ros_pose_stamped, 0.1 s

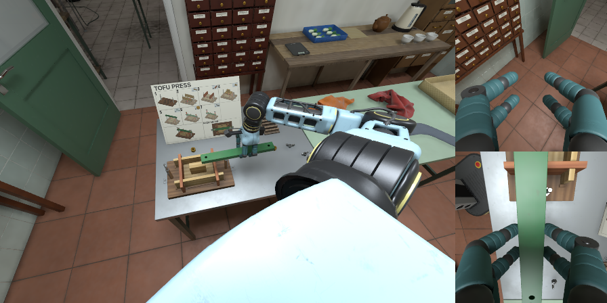R 356 -367 188, 4 8 -100, 87 -50 0, 28, tips 19 -21 131, 19 22 131, -19 22 130, -19 -22 130. L 490 449 400, 78 11 -62, 14 -99 0, 34, tips 19 25 131, 19 -25 131, -19 -25 131, -19 25 131. Base. Head -42 55. Camera 105 -49 758, 42 -38 -82, -67 -74 0
right_pose: {position: {x: 0.3562, y: -0.3671, z: 0.1876}, orientation: {x: -0.865, y: -0.500, z: -0.040, w: 0.025}}
right_gripper: {position: 0.0276}
right_thumb: {thumb_x: 0.0186, thumb_y: -0.0214, thumb_z: 0.1306}
right_index: {index_x: 0.0186, index_y: 0.0224, index_z: 0.1311}
right_middle: {middle_x: -0.0186, middle_y: 0.0224, middle_z: 0.1304}
right_ring: {ring_x: -0.0186, ring_y: -0.0217, ring_z: 0.1304}
left_pose: {position: {x: 0.4903, y: 0.4489, z: 0.3996}, orientation: {x: -0.896, y: -0.064, z: -0.437, w: 0.031}}
left_gripper: {position: 0.0339}
left_thumb: {thumb_x: 0.0186, thumb_y: 0.0250, thumb_z: 0.1313}
left_index: {index_x: 0.0186, index_y: -0.0251, index_z: 0.1312}
left_middle: {middle_x: -0.0186, middle_y: -0.0251, middle_z: 0.1312}
left_ring: {ring_x: -0.0186, ring_y: 0.0251, ring_z: 0.1312}
base: {forward: 0.0000, left: 0.0000, turn_left: 0.000}
head: {pan: -0.737, tilt: 0.965}

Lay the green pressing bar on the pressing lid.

right_pose: {position: {x: 0.4104, y: -0.3044, z: 0.2050}, orientation: {x: -0.866, y: -0.497, z: -0.045, w: 0.026}}
right_gripper: {position: 0.0126}
right_thumb: {thumb_x: 0.0186, thumb_y: -0.0016, thumb_z: 0.1229}
right_index: {index_x: 0.0186, index_y: -0.0082, index_z: 0.1171}
right_middle: {middle_x: -0.0186, middle_y: -0.0048, middle_z: 0.1187}
right_ring: {ring_x: -0.0186, ring_y: 0.0050, ring_z: 0.1188}
left_pose: {position: {x: 0.4902, y: 0.4490, z: 0.3993}, orientation: {x: -0.896, y: -0.064, z: -0.438, w: 0.030}}
left_gripper: {position: 0.0336}
left_thumb: {thumb_x: 0.0186, thumb_y: 0.0245, thumb_z: 0.1313}
left_index: {index_x: 0.0186, index_y: -0.0255, index_z: 0.1314}
left_middle: {middle_x: -0.0186, middle_y: -0.0255, middle_z: 0.1314}
left_ring: {ring_x: -0.0186, ring_y: 0.0255, ring_z: 0.1314}
base: {forward: 0.0000, left: -0.0001, turn_left: 0.000}
head: {pan: -0.736, tilt: 0.965}
